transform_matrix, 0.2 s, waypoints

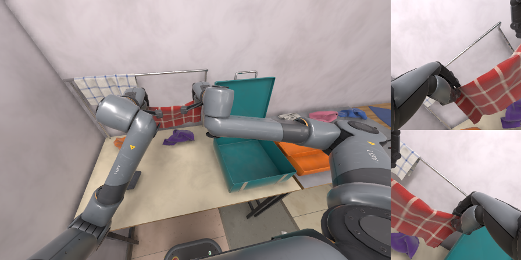R 591 -102 379, 48 1 -88, 88 1 48, 0, tips 18 44 121, 24 57 124, 6 56 123, -13 52 121. L 589 108 379, 50 1 -86, -86 -1 -50, 0, tips 17 -43 121, 24 -57 124, 6 -57 124, -14 -62 120. Base. Head -10 45. Camera 130 -14 682, 70 -12 -71, -17 -98 0
right matrix: -0.014 0.875 0.483 0.591 1.000 0.009 0.012 -0.102 0.006 0.483 -0.876 0.379; gripper: 0.000; thumb: 0.018 0.044 0.121; index: 0.024 0.057 0.124; middle: 0.006 0.056 0.123; ring: -0.013 0.052 0.121
left matrix: 0.016 -0.865 0.502 0.589 -1.000 -0.014 0.007 0.108 0.001 -0.502 -0.865 0.379; gripper: 0.000; thumb: 0.017 -0.043 0.121; index: 0.024 -0.057 0.124; middle: 0.006 -0.057 0.124; ring: -0.014 -0.062 0.120
base: 0.000 0.000 0.000
head: -0.174 0.786

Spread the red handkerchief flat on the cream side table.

right matrix: -0.014 0.898 0.439 0.579 1.000 0.012 0.008 -0.100 0.002 0.439 -0.898 0.349; thumb: 0.019 0.049 0.120; index: 0.024 0.052 0.122
left matrix: 0.016 -0.890 0.455 0.577 -1.000 -0.014 0.009 0.112 -0.001 -0.455 -0.890 0.350; thumb: 0.018 -0.048 0.119; index: 0.024 -0.052 0.122; middle: 0.006 -0.055 0.123
base: 0.000 0.000 -0.001
